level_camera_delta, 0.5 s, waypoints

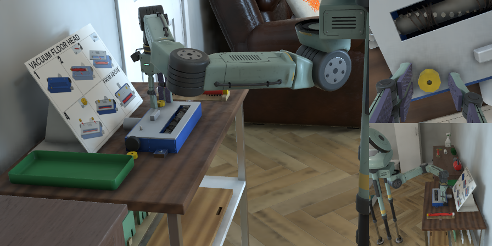R -124 628 1718, 0 100 0, -56 0 -83, 46. Base. Camera 696, -3 38 92, 100 8 0

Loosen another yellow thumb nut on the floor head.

R500500500500500500454 B500500500
